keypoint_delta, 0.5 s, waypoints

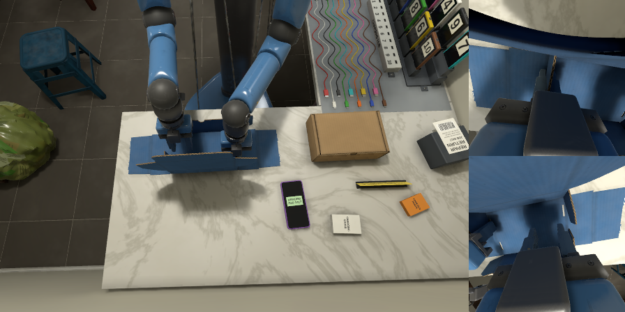R -174 766 281, 2 97 -25, -100 1 -6, 42. L 1 840 268, 1 97 -24, -100 0 -4, 7. Base. Camera 857, -1 95 31, 100 1 0

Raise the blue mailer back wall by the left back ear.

R446537555503473437503473436 L499511496505500501496500500 B500500500
